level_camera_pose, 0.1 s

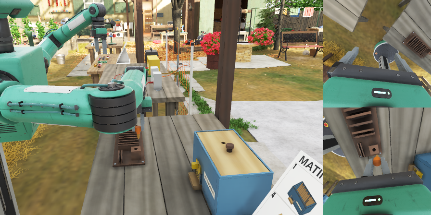R -97 426 909, 0 100 0, 99 0 13, 23. L -338 195 1427, 0 100 0, 53 0 -84, 110. Base. Camera 576, 0 35 94, 100 1 0
R476606477500600500599500513023 L415549607500600500553500416110 B500500500

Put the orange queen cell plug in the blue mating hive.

R485598473500600500599500512019 L416549607500600500554500416110
